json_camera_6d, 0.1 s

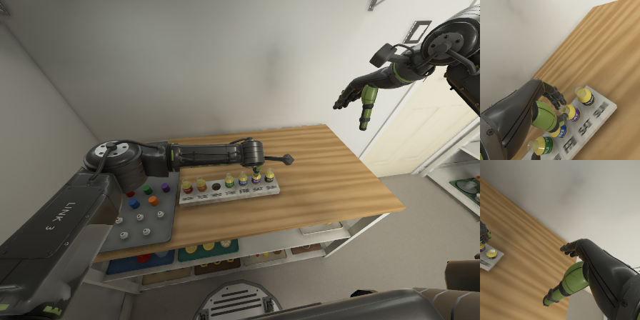R 318 -131 465, 0 70 71, -15 -70 70, 96, tips 15 -12 123, 21 106 124, 4 106 125, -13 107 122, -28 104 102. L 65 44 636, 2 68 73, -16 72 -67, 14, tips 16 -31 124, 24 -61 125, 6 -59 124, -10 -43 56, -22 -42 51. Base. Camera 1359, 0 -70 -71
{"right": {"position": [0.318, -0.131, 0.465], "rotation": [-0.989, 0.108, -0.105, -0.151, -0.702, 0.696], "gripper": 0.096, "thumb": [0.015, -0.012, 0.123], "index": [0.021, 0.106, 0.124], "middle": [0.004, 0.106, 0.125], "ring": [-0.013, 0.107, 0.122], "little": [-0.028, 0.104, 0.102]}, "left": {"position": [0.065, 0.044, 0.636], "rotation": [0.988, 0.101, -0.119, -0.155, 0.723, -0.674], "gripper": 0.014, "thumb": [0.016, -0.031, 0.124], "index": [0.024, -0.061, 0.125], "middle": [0.006, -0.059, 0.124], "ring": [-0.010, -0.043, 0.056], "little": [-0.022, -0.042, 0.051]}, "base": [0.000, 0.000, 0.000]}

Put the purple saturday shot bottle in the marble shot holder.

{"right": {"position": [0.318, -0.131, 0.466], "rotation": [-0.988, 0.109, -0.105, -0.151, -0.701, 0.696], "gripper": 0.096, "thumb": [0.015, -0.012, 0.123], "index": [0.021, 0.106, 0.124], "middle": [0.004, 0.106, 0.125], "ring": [-0.013, 0.107, 0.122], "little": [-0.028, 0.104, 0.102]}, "left": {"position": [0.064, 0.040, 0.632], "rotation": [0.988, 0.103, -0.117, -0.155, 0.720, -0.676], "gripper": 0.020, "thumb": [0.016, -0.027, 0.124], "index": [0.024, -0.066, 0.125], "middle": [0.006, -0.063, 0.124], "ring": [-0.010, -0.043, 0.055], "little": [-0.022, -0.042, 0.051]}, "base": [0.000, 0.000, 0.000]}
